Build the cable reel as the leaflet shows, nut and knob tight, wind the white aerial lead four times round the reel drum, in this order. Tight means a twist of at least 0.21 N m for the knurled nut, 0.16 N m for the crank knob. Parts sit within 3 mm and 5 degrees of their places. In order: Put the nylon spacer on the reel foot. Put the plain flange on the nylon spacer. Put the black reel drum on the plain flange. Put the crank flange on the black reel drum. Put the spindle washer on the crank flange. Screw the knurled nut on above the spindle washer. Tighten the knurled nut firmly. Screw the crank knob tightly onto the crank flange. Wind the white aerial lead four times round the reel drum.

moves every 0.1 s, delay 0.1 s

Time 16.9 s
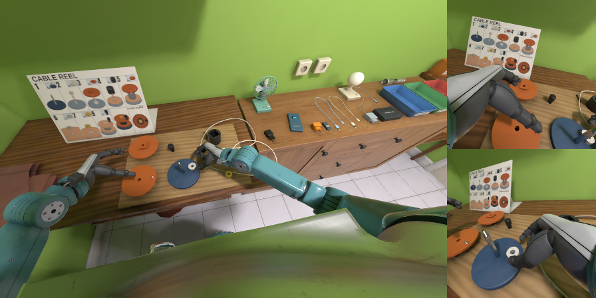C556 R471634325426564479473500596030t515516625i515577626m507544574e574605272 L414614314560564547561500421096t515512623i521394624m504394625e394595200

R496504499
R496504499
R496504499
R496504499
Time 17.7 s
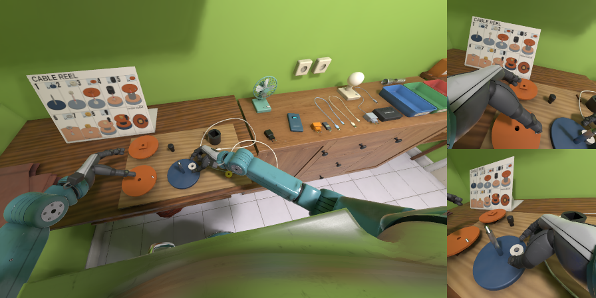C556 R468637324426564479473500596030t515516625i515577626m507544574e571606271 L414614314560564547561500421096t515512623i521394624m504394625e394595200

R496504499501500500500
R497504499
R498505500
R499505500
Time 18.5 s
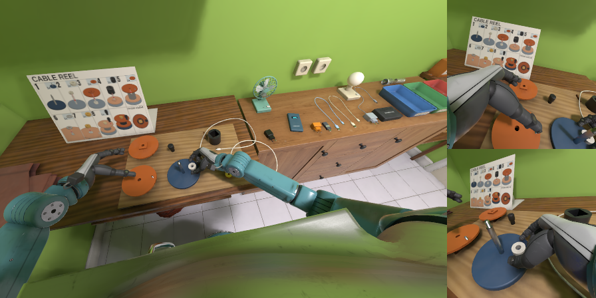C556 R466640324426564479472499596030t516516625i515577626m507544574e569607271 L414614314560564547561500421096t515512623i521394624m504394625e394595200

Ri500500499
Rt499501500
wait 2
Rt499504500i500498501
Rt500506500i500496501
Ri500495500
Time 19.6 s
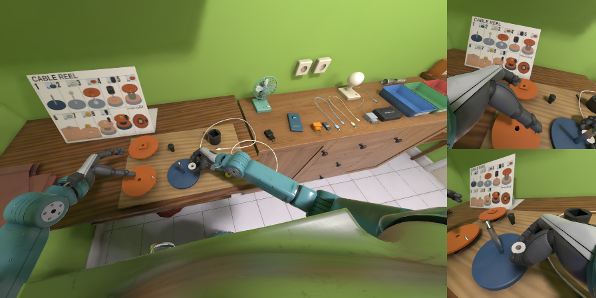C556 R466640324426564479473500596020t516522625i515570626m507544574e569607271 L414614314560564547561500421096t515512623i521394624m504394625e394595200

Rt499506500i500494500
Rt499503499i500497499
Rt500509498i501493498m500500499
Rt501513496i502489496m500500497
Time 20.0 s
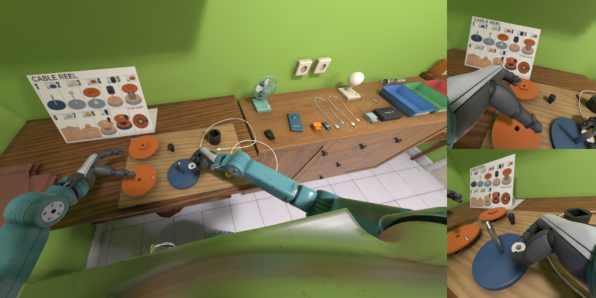C556 R466640324426564479473500596016t516525625i515566626m507544574e569607271 L414614314560564547561500421096t515512623i521394624m504394625e394595200

R500500500t500509498i501493498
R500498500t500507498i501494498m500500497
R500490500m500500497
R500482500m500500497
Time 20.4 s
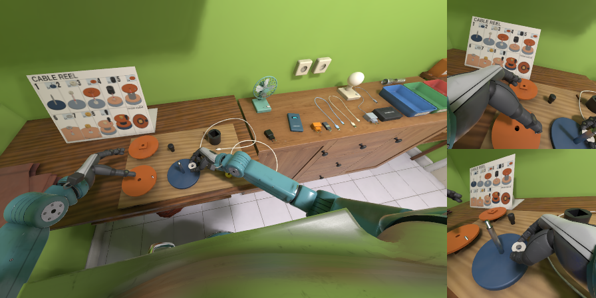C556 R466639324426564479473500596014t516526625i515566625m507544571e569607270 L414614314560564547561500421096t515512623i521394624m504394625e394595200

R500477500m500500497
R500476500
R500475500m500500497
R499475499
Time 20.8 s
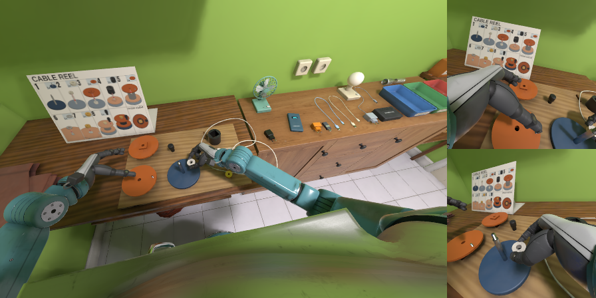C556 R466631324426564479473500596015t516526624i515566625m507544568e570607271 L414614314560564547561500421096t515512623i521394624m504394625e394595200

R497475498500501500500
R493474495500502500500
R487471490500506500500
R482472486500511500500e474507490
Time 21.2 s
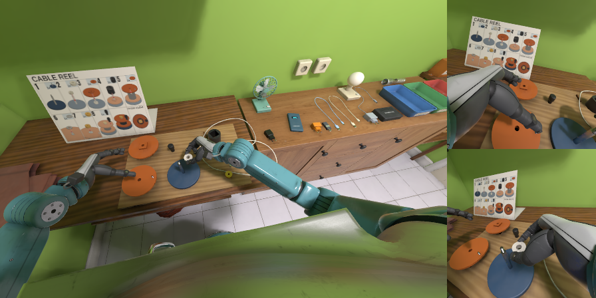C556 R465620323426565480474500597015t516526624i515566625m507544565e568607272 L414614314560564547561500421096t515512623i521394624m504394625e394595200

R482484486500513500500e477506489
R486499489500513500500e484505488
R493507494500508500500t500509498i501492498m500500499e493503492
R498509498500504500500t500507499i500494499e500501497
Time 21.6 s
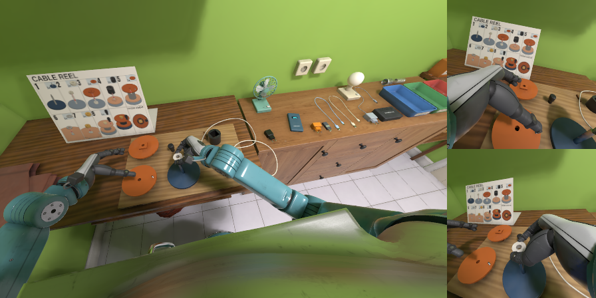C556 R458613318424565493491500600015t516526624i515566625m507544565e559609267 L414614314560564547561500421096t515512623i521394624m504394625e394595200

R500507500e503500500
Ri501494499
Rt500506499m500500501
hold
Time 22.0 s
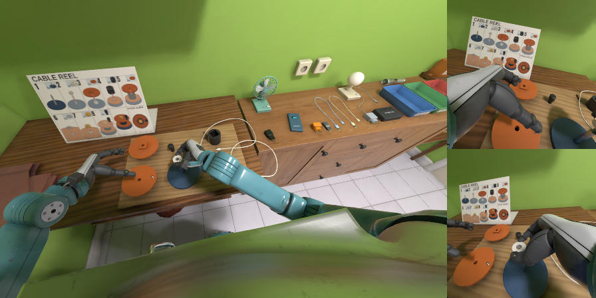C556 R457616318424565496495500600014t515526624i515566625m507544564e559609267 L414614314560564547561500421096t515512623i521394624m504394625e394595200

hold
hold
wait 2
R500502499
R499503499
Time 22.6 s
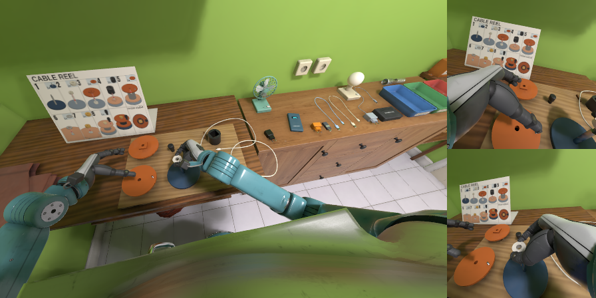C556 R457616318424564496494500600015t515526625i515566626m507544565e559609267 L414614314560564547561500421096t515512623i521394624m504394625e394595200

R499505499
R500505500
R500506500
R500506500
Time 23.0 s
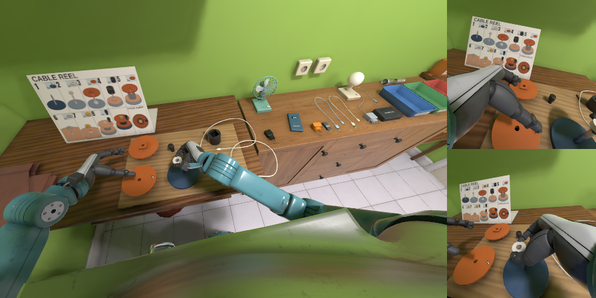C556 R457617318424564496494500600015t515526625i515566626m507544565e559610266 L414614314560564547561500421096t515512623i521394624m504394625e394595200

R500506500
R500505500
R500506500
R500506500
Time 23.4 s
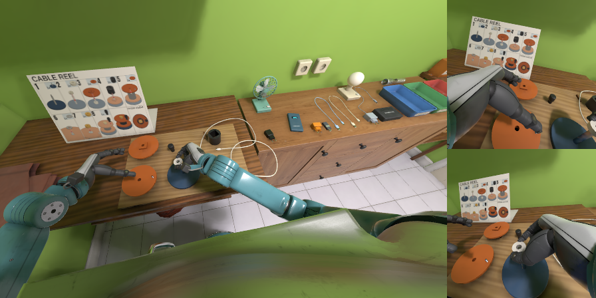C556 R457620318424564496494500600015t515526625i515566626m507544565e559610265 L414614314560564547561500421096t515512623i521394624m504394625e394595200

R500506500
R500505500
Rt502506499
hold
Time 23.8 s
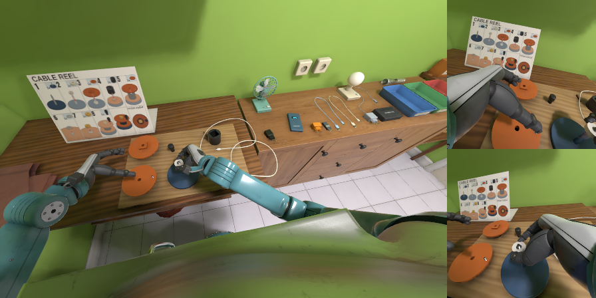C556 R457622318424565496494500600015t515526625i515566626m507544565e559610264 L414614314560564547561500421096t515512623i521394624m504394625e394595200

hold
R500510500
R500519500
R500525500
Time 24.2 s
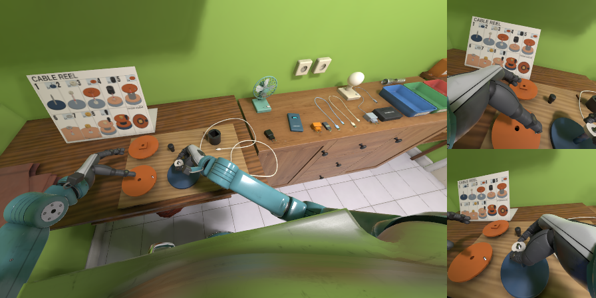C556 R457624318424564496494500600015t517526625i515566626m507544565e560610264 L414614314560564547561500421096t515512623i521394624m504394625e394595200

R500527500
R501526500
R500523500e501500497
R500516500
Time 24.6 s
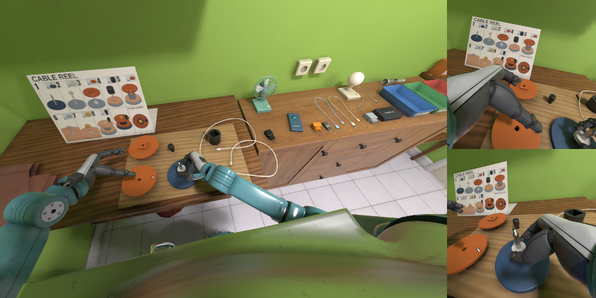C556 R457635318424565496494500600015t517526625i515566626m507544565e560611261 L414614314560564547561500421096t515512623i521394624m504394625e394595200

R500510500t499506499
R500505500
R500502500
hold
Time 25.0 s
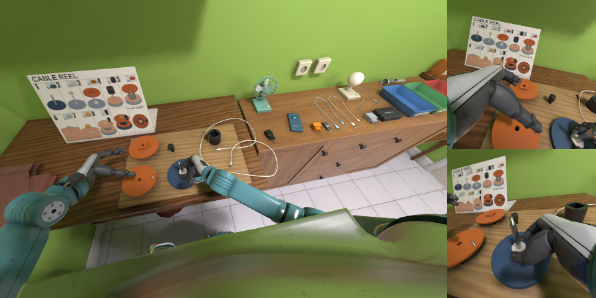C556 R457640318424564496494499600015t516526625i515566626m507544565e560611260 L414614314560564547561500421096t515512623i521394624m504394625e394595200

hold
Rt500503499i500497499 L499502506499504504500
R500500500t499500500i499500500 L499505512499508508500
Rt500499500i500501500 L498507519498512512500
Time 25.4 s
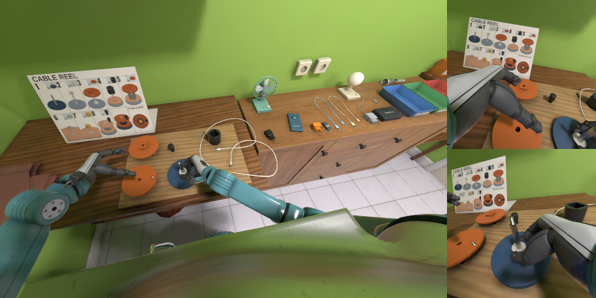C556 R457640318424564496494500600015t516526625i515567625m507544565e560611260 L414615316560567544558502419096t515512623i521394624m504394625e393594201

R501498500t500498500i500502500 L497509523497514515500
R504490502t500498500i500503500 L496510525497516517500
R510481505500501500500t500497500i500503500 L497510525497517518500
R522476512500502500500t500493500i500508500m500499503 L497510525497517518500
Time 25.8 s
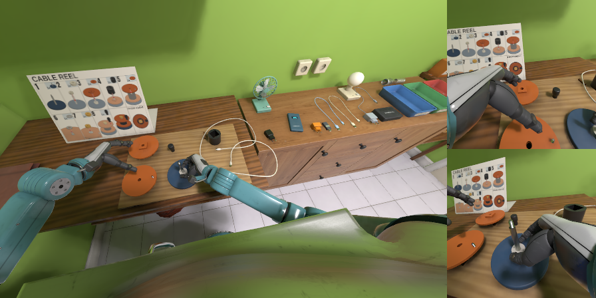C556 R458637318424564496495500600019t516523625i515569626m507544565e560611261 L412620325551581530538509408096t515512623i521394624m504394625e384589214

R534476517500503500500i500508500m500499506 L497510525497516517500
R540475521500503500500m499500506e535491515 L498510525497516517500
R541475521500503500500t499498500i500502500m499500505 L498510525497517517500
R541475521499503500500 L498511525497517518500
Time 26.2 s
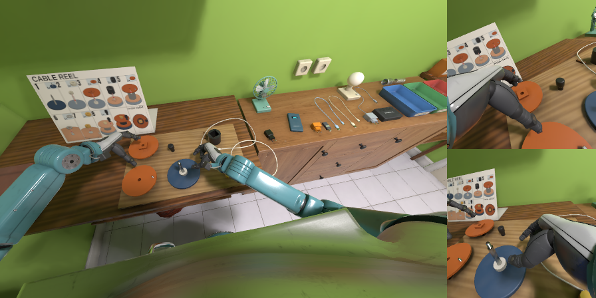C556 R473627325424565500499500600028t516517625i515577626m506543571e571609264 L411624335534593515512512401096t515512623i521394624m504394625e382586231

R541476520499503500500m500500502 L498511524497516518500
R542478520500503500500 L499511524498516517500
R541482520500503500500e534481509 L499510523498516516500
R533490517 L499508518498513513500
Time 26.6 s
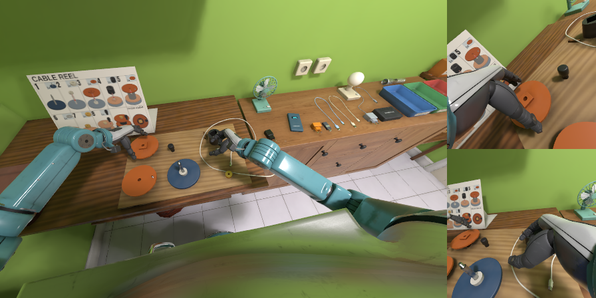C556 R490617334424565503504500600029t515516625i515577626m506543574e585603269 L409630345512599506485507401096t515512623i521394624m504394625e385584246

R524498513500501501500 L499506513499508509500
R513501507 L499503506499504505500
R505501502500501500500 L500501502
hold
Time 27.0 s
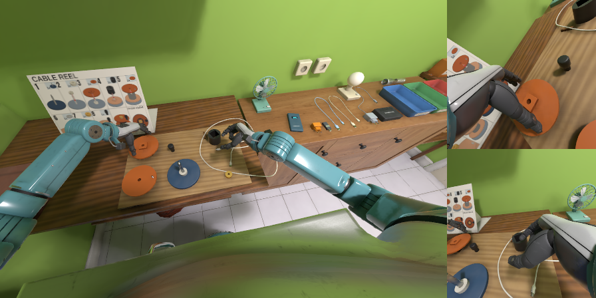C556 R499615338423564504505500600029t515516625i515577626m506543574e594598271 L408632349501600503474503404096t515512623i521394624m504394625e388582254

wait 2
Lt500503499i500496498m500498499
Lt500511495i500488494m500491496
Lt500518490i500479487m500487492
Lt504520485i500479485m500481486
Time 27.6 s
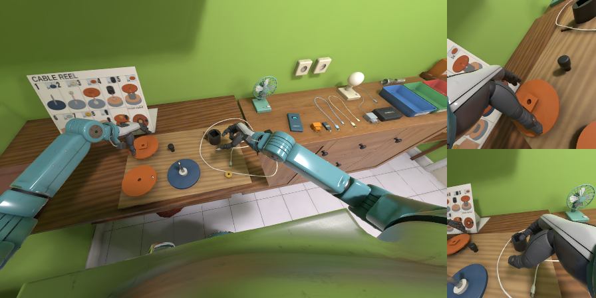C556 R499616338424564504506500600029t515516625i515577626m506543574e594598270 L408632349501600503474503404096t515516622i521392623m504391624e388582255

Lt500514488i500485488m500487489
Lt500507493i500492492m500490492
Lt498503497i500497496m500495496
Li500499498
